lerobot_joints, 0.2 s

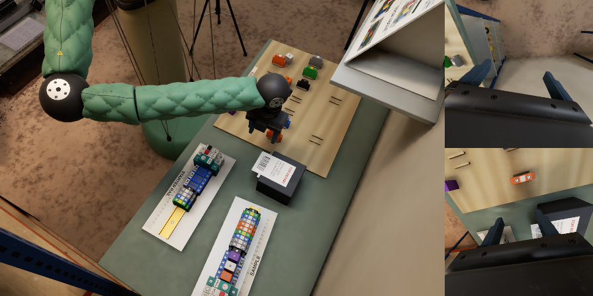R joints 64 42 -79 101 -111 88 -50, 759 -168 106, 0 -1 -100, 95 32 -1, 66. L joints 6 106 -25 128 91 -65 34, 499 549 253, 0 0 -100, 0 100 0, 110. Torso joints 866. Base. Camera 1075 -625 953, -37 34 -86, 67 74 0
{"right_j1.pos": 63.9, "right_j2.pos": 41.6, "right_j3.pos": -78.6, "right_j4.pos": 101.3, "right_j5.pos": -110.5, "right_j6.pos": 87.7, "right_j7.pos": -50.3, "right_grip.pos": 60, "left_j1.pos": 5.8, "left_j2.pos": 106.0, "left_j3.pos": -25.0, "left_j4.pos": 128.2, "left_j5.pos": 91.3, "left_j6.pos": -65.3, "left_j7.pos": 33.9, "left_grip.pos": 100, "t1.pos": 866.1, "forward.pos": 0.0, "left.pos": 0.0, "turn_left.pos": 0.0}

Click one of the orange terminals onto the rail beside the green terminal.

{"right_j1.pos": 63.9, "right_j2.pos": 37.6, "right_j3.pos": -79.0, "right_j4.pos": 100.1, "right_j5.pos": -111.5, "right_j6.pos": 88.0, "right_j7.pos": -47.6, "right_grip.pos": 62, "left_j1.pos": 5.8, "left_j2.pos": 106.0, "left_j3.pos": -25.0, "left_j4.pos": 128.3, "left_j5.pos": 91.3, "left_j6.pos": -65.2, "left_j7.pos": 34.0, "left_grip.pos": 100, "t1.pos": 866.1, "forward.pos": 0.0, "left.pos": 0.0, "turn_left.pos": 0.0}
